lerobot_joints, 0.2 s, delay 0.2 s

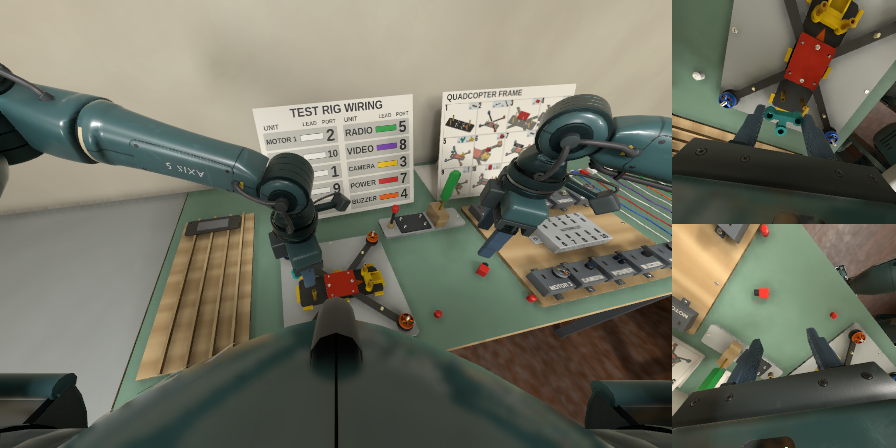R joints 100 69 -95 122 -85 91 -14, 374 -284 146, 0 0 -100, -92 38 0, 62. L joints 105 26 -110 121 -86 72 24, 340 61 90, 1 0 -100, -93 -36 -1, 52. Torso joints 370. Base. Head 0 48. Camera 108 0 477, 67 0 -74, 0 -100 0
{"right_j1.pos": 99.7, "right_j2.pos": 68.9, "right_j3.pos": -95.4, "right_j4.pos": 122.2, "right_j5.pos": -85.3, "right_j6.pos": 91.4, "right_j7.pos": -14.2, "right_grip.pos": 56, "left_j1.pos": 104.7, "left_j2.pos": 25.9, "left_j3.pos": -110.3, "left_j4.pos": 121.3, "left_j5.pos": -86.2, "left_j6.pos": 71.5, "left_j7.pos": 23.9, "left_grip.pos": 47, "t1.pos": 370.3, "forward.pos": 0.0, "left.pos": 0.0, "turn_left.pos": 0.0, "pan.pos": 0.1, "tilt.pos": 47.9}

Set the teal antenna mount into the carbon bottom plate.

{"right_j1.pos": 99.7, "right_j2.pos": 68.9, "right_j3.pos": -95.4, "right_j4.pos": 122.2, "right_j5.pos": -85.3, "right_j6.pos": 91.4, "right_j7.pos": -14.2, "right_grip.pos": 56, "left_j1.pos": 102.2, "left_j2.pos": 22.7, "left_j3.pos": -111.1, "left_j4.pos": 121.2, "left_j5.pos": -89.1, "left_j6.pos": 70.4, "left_j7.pos": 17.9, "left_grip.pos": 38, "t1.pos": 370.4, "forward.pos": 0.0, "left.pos": 0.0, "turn_left.pos": 0.0, "pan.pos": 0.0, "tilt.pos": 47.9}
